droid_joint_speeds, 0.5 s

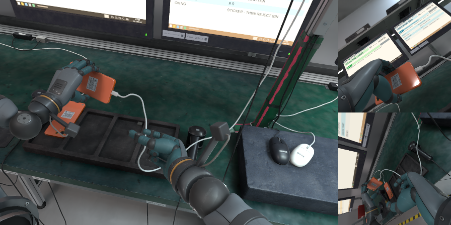R joints 111 80 -139 134 -129 0 -38, 375 -79 1021, 6 100 -1, 79 -6 -61, 33, tips 15 14 124, 15 80 125, 6 44 75, -10 40 66, -21 39 60. L joints 71 54 -110 129 -38 -90 109, 491 163 996, 84 8 -54, -54 -5 -84, 71, tips 7 -4 123, 21 -89 125, 4 -90 125, -10 -92 121, -28 -85 109. Torso joints 730. Camera 70 -272 1409, 69 29 -66, 45 -89 8

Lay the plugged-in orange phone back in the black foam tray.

[-0.27, 0.29, 0.38, 0.12, -0.45, 0.09, 0.16, 0.65, 0.000, 0.000, 0.000, 0.000, 0.000, 0.000, 0.000, 0.000, 0.000, 0.000, 0.000, 0.000, 0.000, 0.000, 0.000, 0.01, -0.18, 0.19, 0.03, 0.52, -0.13, -0.15, 0.42, 0.002, -0.008, -0.002, -0.001, 0.002, 0.000, 0.000, 0.002, 0.002, 0.000, 0.000, 0.000, 0.000, 0.000, 0.000, 0.000]
